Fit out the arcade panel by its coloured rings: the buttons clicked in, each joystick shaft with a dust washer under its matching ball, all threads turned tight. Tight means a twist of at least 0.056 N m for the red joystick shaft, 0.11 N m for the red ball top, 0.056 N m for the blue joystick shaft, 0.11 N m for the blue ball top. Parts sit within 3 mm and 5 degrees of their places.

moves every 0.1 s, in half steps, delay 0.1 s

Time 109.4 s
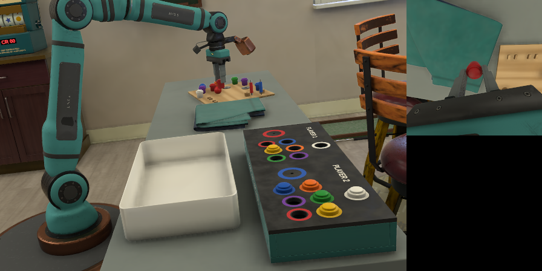C519 R506593687500600500451500587033

R512496344
R512498344
R511496342
R513498341
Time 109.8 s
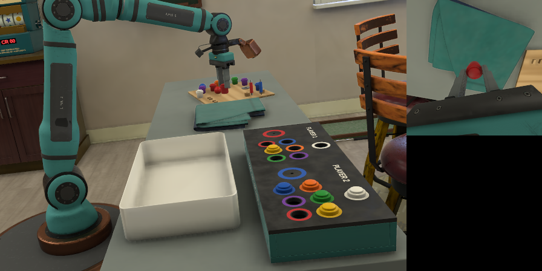C519 R508593662500600500451500587033

R513498341
R513498341
R512498344
R512496344
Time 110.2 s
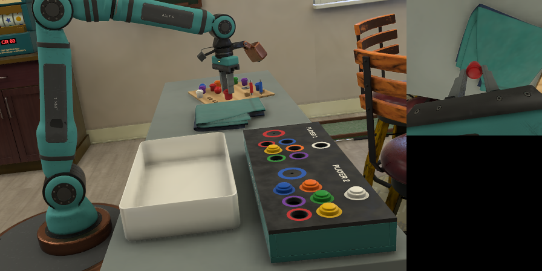C519 R511593638500600501451499587033

R512496344
R514498343
R514498343
R514498343
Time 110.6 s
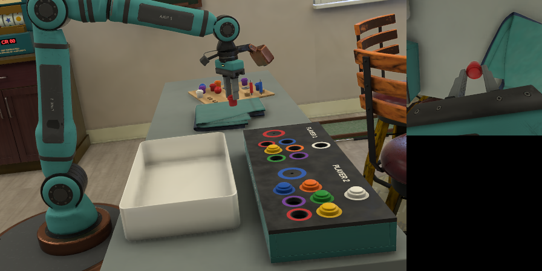C519 R513593617500600501451499587033

R512496344
R512496344
R512498344
R514498343
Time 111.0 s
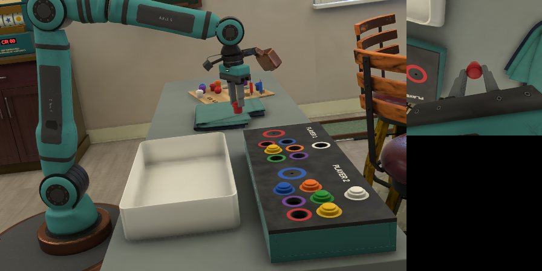C519 R516593589500600501451499587033

R514498343
R514496343
R512498344
R512498344
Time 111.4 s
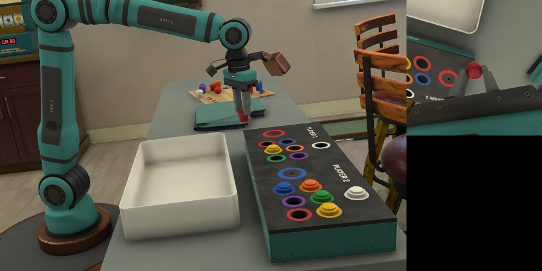C519 R518593565500600501451499587033

R512498344
R515498344
R514496345
R514496345498500501500
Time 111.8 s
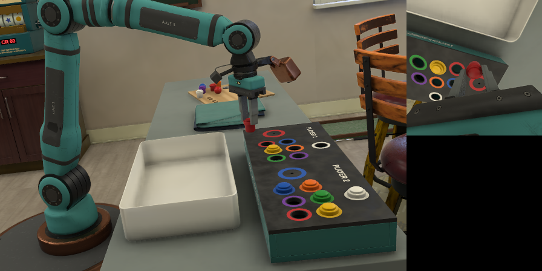C519 R520593540500600501451499587033

R512496344
R512498344
R512498344
R512498346
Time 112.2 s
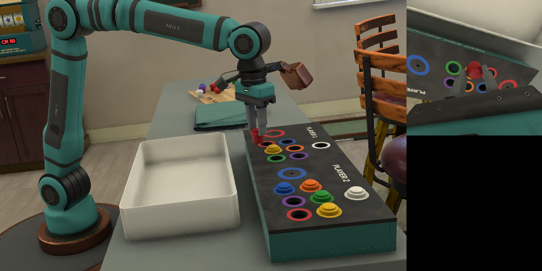C519 R523593516500600501451499587033

R512498346
R512498346
R511498345
R512496344
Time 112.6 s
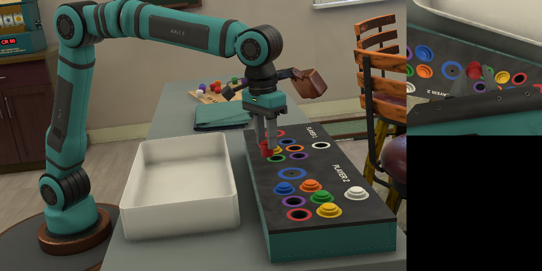C519 R526593492500600501451499587033

R512496344
R512496346
R512498346
R512500346
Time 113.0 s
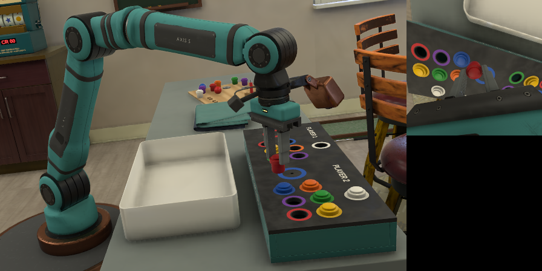C519 R528593467500600501451499587033

R512504346
R510514362
R507526393
R503530431
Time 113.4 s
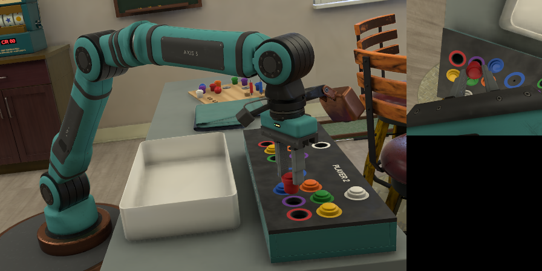C519 R531594443500600501451499587033

R501522466
hold
hold
hold
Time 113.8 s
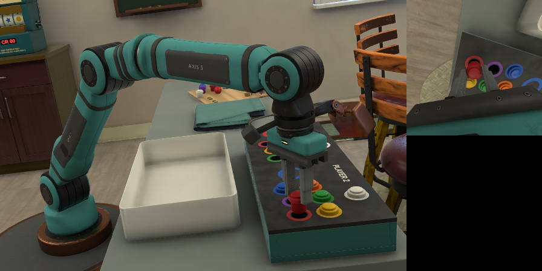C519 R531598435500600500451500587033

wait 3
R495496503
R496496505
hold
hold
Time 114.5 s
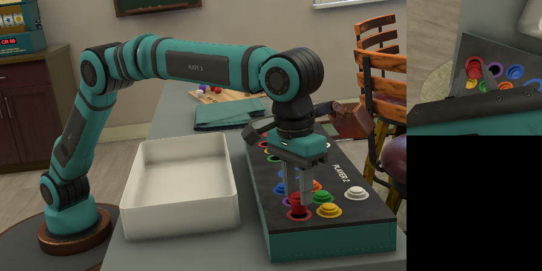C519 R531599434500600500451500587033

hold
R498500501
R498506501
R498512501
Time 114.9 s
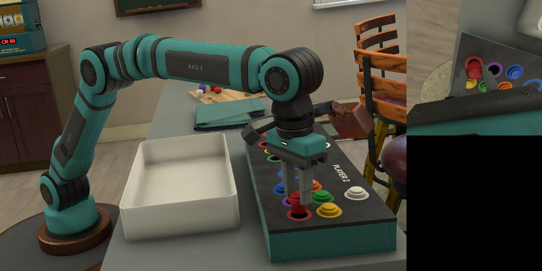C519 R531599435500600500451500587033

R498518501
R498528501
R498538501
R498544501
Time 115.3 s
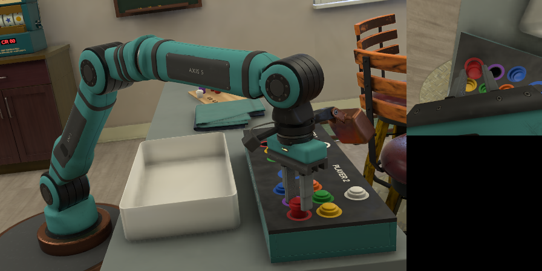C519 R531603435500600500451500587033

R498544501
R497536502
R497536502
R497540502
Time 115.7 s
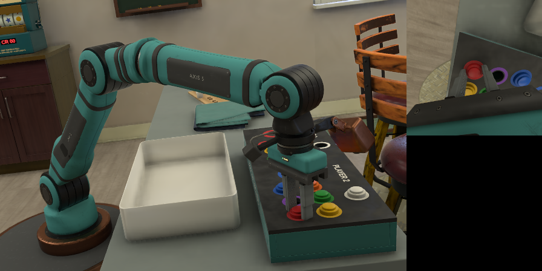C519 R531606435500600500451500587033

R498536501
R498516501
R498496501
R498490501
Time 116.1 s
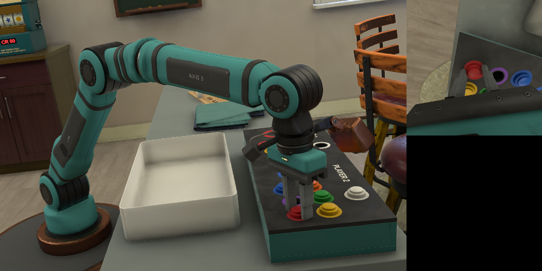C519 R531606435500600499451501587033

R497488502
hold
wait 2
R498488504502500499511
hold
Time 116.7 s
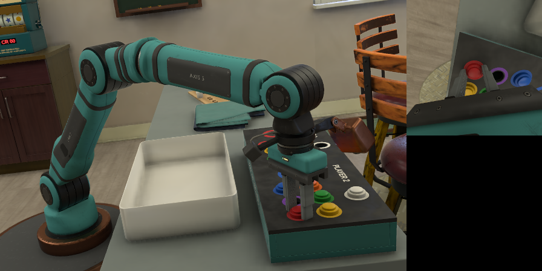C519 R531606435500600499451500587033

hold
R498496501
R498484501
R498458504
